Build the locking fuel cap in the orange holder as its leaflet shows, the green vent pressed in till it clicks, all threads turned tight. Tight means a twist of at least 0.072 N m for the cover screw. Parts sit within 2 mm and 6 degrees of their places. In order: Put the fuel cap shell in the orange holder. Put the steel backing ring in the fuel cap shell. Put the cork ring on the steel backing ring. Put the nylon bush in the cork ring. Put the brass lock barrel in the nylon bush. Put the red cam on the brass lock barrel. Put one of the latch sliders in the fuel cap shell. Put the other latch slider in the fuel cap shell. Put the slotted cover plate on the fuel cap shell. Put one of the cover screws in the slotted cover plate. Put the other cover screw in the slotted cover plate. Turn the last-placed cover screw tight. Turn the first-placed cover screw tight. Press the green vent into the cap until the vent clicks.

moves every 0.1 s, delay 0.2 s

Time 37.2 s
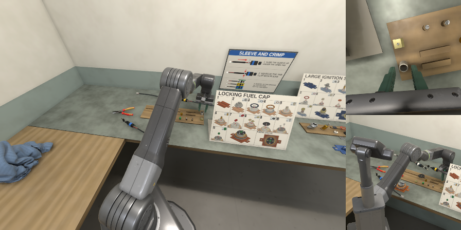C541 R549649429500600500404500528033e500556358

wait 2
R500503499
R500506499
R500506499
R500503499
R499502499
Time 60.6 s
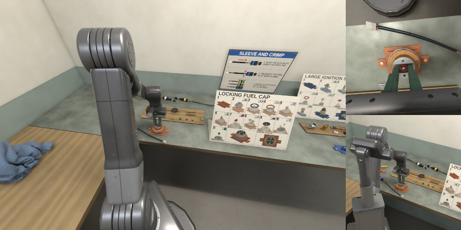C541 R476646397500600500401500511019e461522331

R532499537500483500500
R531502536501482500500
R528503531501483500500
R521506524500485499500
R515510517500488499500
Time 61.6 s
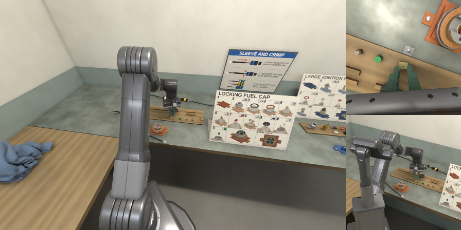C541 R495651419500600500404500472016e471536349

hold
R500503499500499500500
R500507499500498500500
R499507499
R499504498
R500503498
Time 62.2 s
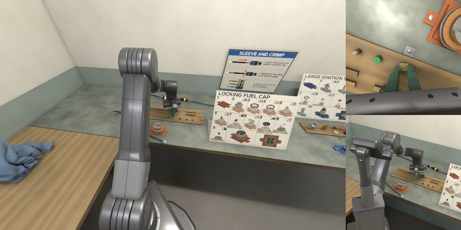C541 R495653419500600500405500470016e471537350

R500502499
R500501500
hold
hold
R500499498500500500484
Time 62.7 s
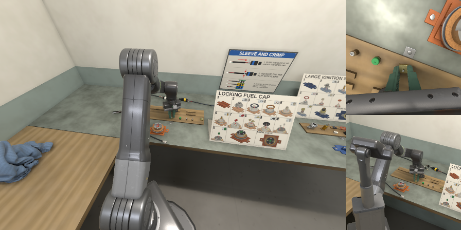C541 R495655419500600500405500470016e471537351

hold
hold
hold
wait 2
R500494500501508500500
R499489499502517499500
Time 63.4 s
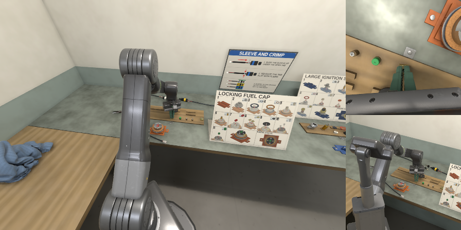C541 R495655419500600500405500470004e471537351

R498484497502523500500
R497480495502527500500
R494480489502531500500
R488481482503534501500
R483486475503536502500
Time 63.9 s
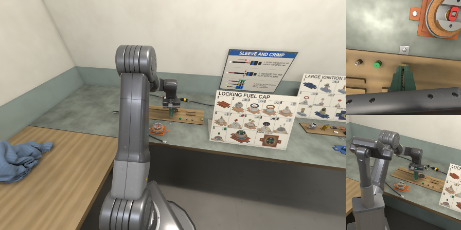C541 R493647417501600503401500514004e470532345

R481492471503538502500
R481496472503539502500
R483497474503538502500
R485498476503537503500
R486498478503535503500
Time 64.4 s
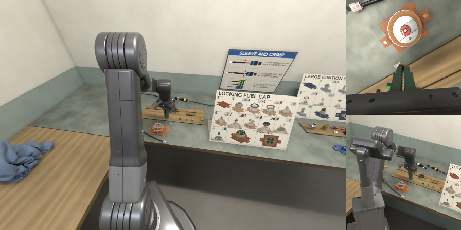C541 R485643405501600508429495570004e465522332

R487499481503532503500
R489500484503530503500
R492502488503525503500
R494504491502520503500
R497505494501512502500
